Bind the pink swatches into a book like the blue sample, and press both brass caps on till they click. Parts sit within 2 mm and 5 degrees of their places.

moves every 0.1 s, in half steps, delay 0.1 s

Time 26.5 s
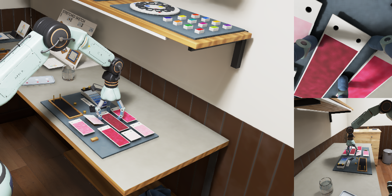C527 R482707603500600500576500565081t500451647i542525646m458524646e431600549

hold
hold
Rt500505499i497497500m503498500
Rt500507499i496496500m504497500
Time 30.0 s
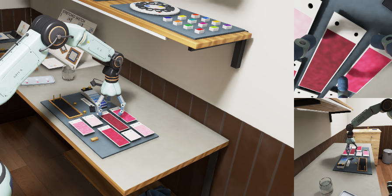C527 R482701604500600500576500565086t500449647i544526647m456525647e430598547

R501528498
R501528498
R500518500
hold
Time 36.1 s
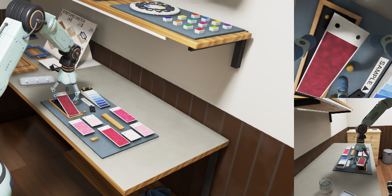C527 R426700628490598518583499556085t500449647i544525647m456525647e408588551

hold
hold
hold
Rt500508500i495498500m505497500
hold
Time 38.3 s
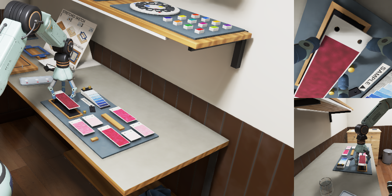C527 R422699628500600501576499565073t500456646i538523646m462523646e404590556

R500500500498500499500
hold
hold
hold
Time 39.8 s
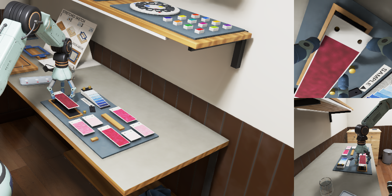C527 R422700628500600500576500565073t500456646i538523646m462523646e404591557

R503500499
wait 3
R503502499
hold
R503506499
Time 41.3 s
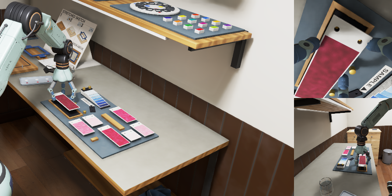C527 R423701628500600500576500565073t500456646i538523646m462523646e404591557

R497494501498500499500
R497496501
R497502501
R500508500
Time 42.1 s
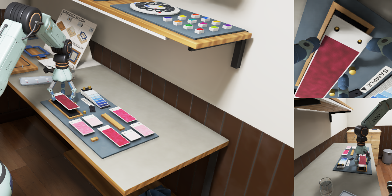C527 R422701628501600499576500565073t500456646i538523646m462523646e404591558

R500510500
R500518500
R500522500
R500516500
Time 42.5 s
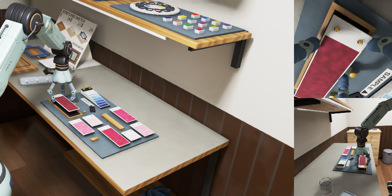C527 R422704628501600499576500565073t500456646i538523646m462523646e404592558

R500506500
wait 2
Rt500501500i501500500m499500500
Rt500501500i500500501m500500501
Rt500498500i502501500m498501500
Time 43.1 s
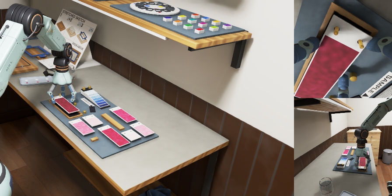C527 R422705628501600499576500565074t500455646i538523646m461524646e404593559

Rt500496500i503501500m497501500
Rt500495500i505502500m495502500
R500498500t500496500i505502500
R500486500m497501500
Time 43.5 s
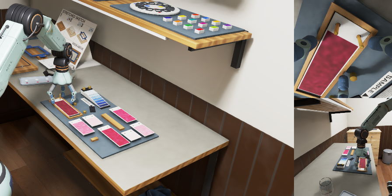C527 R422705628501600499576500565082t500450646i542525646m458525647e404593559

R503472499m499500500
R519464485
R539462465i500500501
R559476446
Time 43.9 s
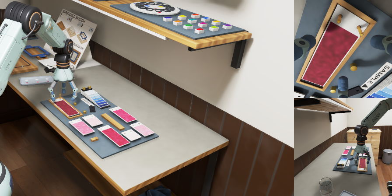C527 R425699626501600499576500565086t500449646i544526646m456526647e404591556

R572492437
R577500433
R578500431
R578500431500500500500
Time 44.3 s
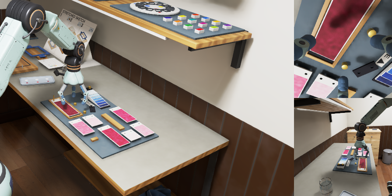C527 R440697612501600499576500565086t500449646i544526647m456526647e409586548

R578500431
R577500433
R578500431500500500500
R578500431
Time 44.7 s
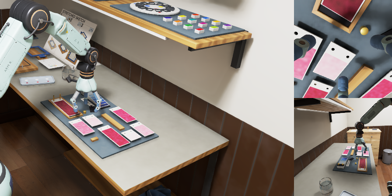C527 R457697597500600499576500565086t500449646i544526647m456526647e415584541

R578500431
R577500433
R574502434
R572508437
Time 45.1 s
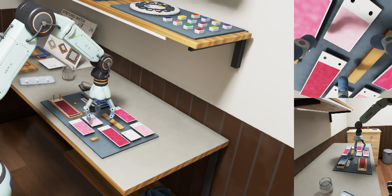C527 R474697582500600500576500565086t500449646i544526647m456526647e421584535

R565514443500498500500
R543522461
R524526478
R508518493
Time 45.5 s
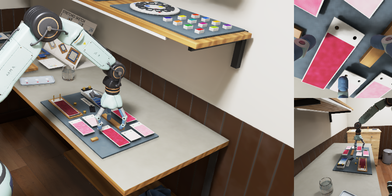C527 R486701572500600500575500566086t500449646i544526647m456526647e428587531

hold
hold
R500500500
R500502500
R501508498500502500500
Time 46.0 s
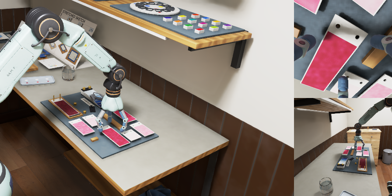C527 R487703571500600500576500566086t500449646i544526647m456526647e429588532

R500514496
R500516496
R499512497
R500506500
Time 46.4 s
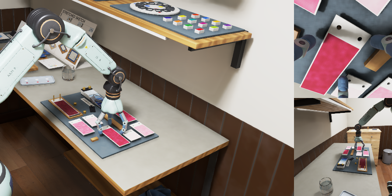C527 R487705571500600500576500565086t500449646i544526647m456526647e430588532

hold
R505500504
R507500508
hold
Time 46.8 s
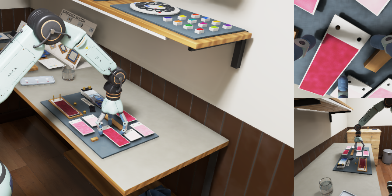C527 R487706571500600500576500565086t500449646i544526647m456526647e431589532

R502502501
R499504497
R495506496
R496508498
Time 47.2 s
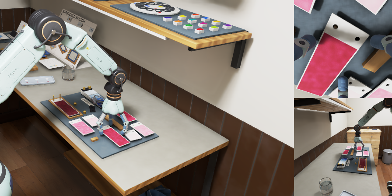C527 R488706571500600500576500565086t500449646i544526647m456526647e431590533

R498510499
R500506500
hold
hold
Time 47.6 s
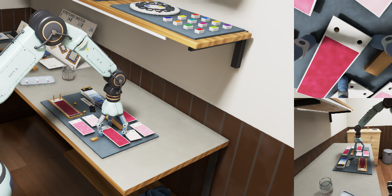C527 R487708571500600500576500565086t500449646i544526647m456526647e432590533

Rt500508500i495497500m505497500
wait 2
Rt500504500i497498500m503498500
Rt500506500i496496499m504497500
Rt500508499i496494498m505495499
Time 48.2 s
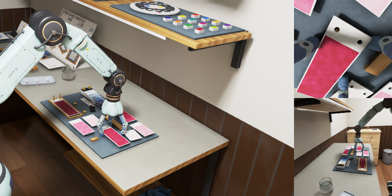C527 R487708571500600500576500565076t500455647i540524647m460524647e432590533

Rt500509499i495493498m505494499
Rt500510499i496493498m505493499
Rt500511499i496492499m504493499
Rt500513498i497492500m503492499
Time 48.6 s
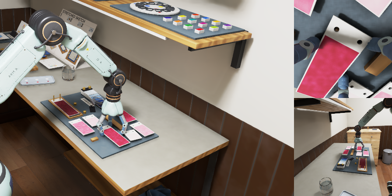C527 R487708571500600500576500565073t500455647i538523646m462523647e432590533

hold
hold
R500484500
R496466503
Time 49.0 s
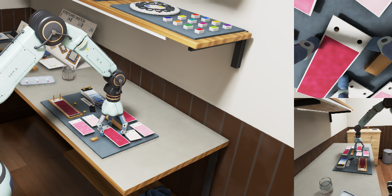C527 R487708571500600500576500565073t500456647i538523646m462523646e432590533

R484454515
R466454530
R445470549
R430490562
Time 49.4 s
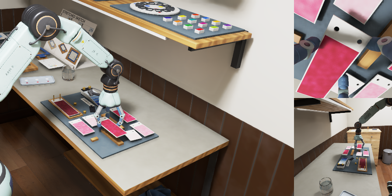C527 R482698576500600500576500565073t500456647i538523647m462523646e427586532

R422498569
R420500568
R423500567
R423500567
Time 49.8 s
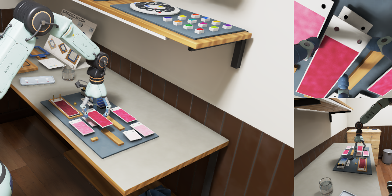C527 R465698590500600499576500565073t500456647i538523647m462523646e420584536

R422500569
R422500569
R423500567
R422500569
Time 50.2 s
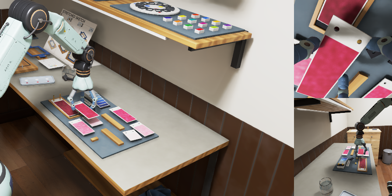C527 R449698605500600499576500565073t500456647i538523647m462523646e414584543

R422500569
R423502567
R427504565
R433504561
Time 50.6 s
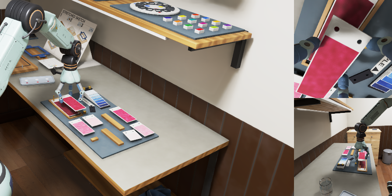C527 R432698620500600499576500565073t500456647i538523647m462523646e408587550

R451508543
R469510527
R487508514
hold
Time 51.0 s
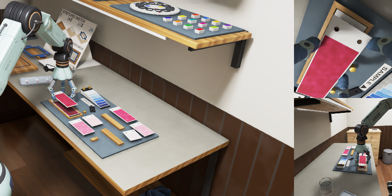C527 R422700628500600500576500565073t500456647i538523647m462523646e404590556

hold
hold
R501502498499500502500
R501504498498500504500
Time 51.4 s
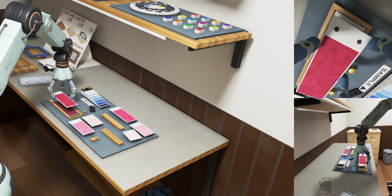C527 R422700628500600500576500565073t500456647i538523647m462523646e404591557

R500508500
R500508500
R500506500
hold
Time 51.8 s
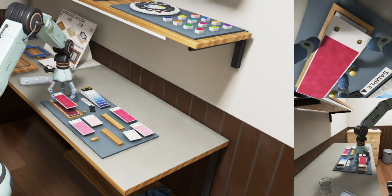C527 R422701628498600499576502565073t500456647i538523647m462523646e405592558

hold
hold
R500504500
R500508500
R500516500
